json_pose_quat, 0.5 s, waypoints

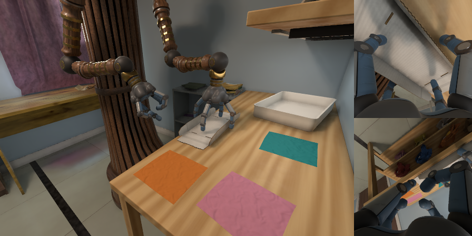R 472 -177 881, 54 17 -82, 78 25 57, 15, tips 0 0 179, 34 0 132, 0 35 132, -34 0 132. L 636 36 833, -5 0 -100, 100 7 -5, 176, tips 0 98 179, 97 0 179, 0 -98 179, -97 0 179. Base. Camera 1010 -642 1178, -62 68 -40, 75 66 -4
{"right": {"position": [0.472, -0.177, 0.881], "rotation": [0.176, 0.563, 0.771, 0.241], "gripper": 0.015, "thumb": [0.000, 0.000, 0.179], "index": [0.034, 0.000, 0.132], "middle": [0.000, 0.035, 0.132], "ring": [-0.034, 0.000, 0.132]}, "left": {"position": [0.636, 0.036, 0.833], "rotation": [0.016, -0.683, -0.730, 0.017], "gripper": 0.176, "thumb": [0.000, 0.098, 0.179], "index": [0.097, 0.000, 0.179], "middle": [0.000, -0.098, 0.179], "ring": [-0.097, 0.000, 0.179]}, "base": [0.000, 0.000, 0.000]}

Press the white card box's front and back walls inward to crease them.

{"right": {"position": [0.472, -0.178, 0.881], "thumb": [0.000, -0.001, 0.179]}, "left": {"position": [0.622, 0.034, 0.832], "rotation": [0.003, -0.683, -0.731, 0.001], "gripper": 0.175, "index": [0.098, 0.000, 0.179], "ring": [-0.098, 0.000, 0.179]}}
